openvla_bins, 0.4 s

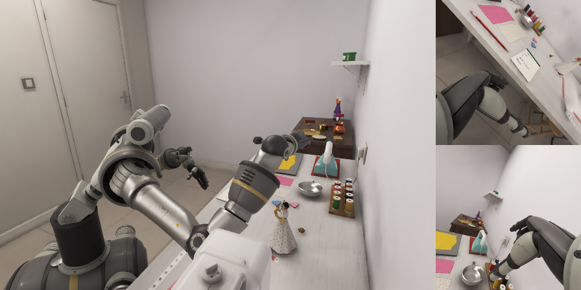R 266 7 810, 32 44 84, 64 -75 15, 61, tips 13 -11 103, 13 89 104, 5 37 63, -9 34 56, -18 32 50. L -96 178 1136, 2 58 -81, -86 -41 -31, 81, tips 13 10 103, 18 -89 104, 3 -89 105, -11 -90 102, -24 -88 86. Camera 567, -3 -95 -32

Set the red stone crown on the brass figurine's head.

130 137 143 118 125 140 192 128 128 128 128 128 128 128 128 128 128 128 128 128 128 128 128 128 128 128 128 128 255 128 128 128 128 128 128 128 128 128 128 128 128 128 128 128
